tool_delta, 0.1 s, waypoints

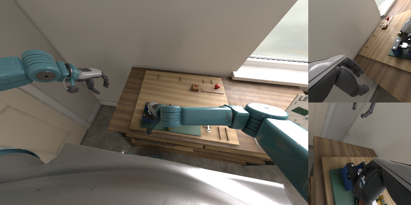R -2 514 236, 0 100 0, -44 0 90, 0, tips 17 35 106, 19 55 108, 6 43 71. L -257 389 329, 0 100 0, -49 0 -87, 33, tips 15 -23 124, 23 -70 126, 7 -71 126. Base. Camera 589, 0 85 53, 100 0 0

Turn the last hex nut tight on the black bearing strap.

R500500500t501509496i502491495m500500499 L500500499500500500499t500500500i501500500m500500500 B500500500
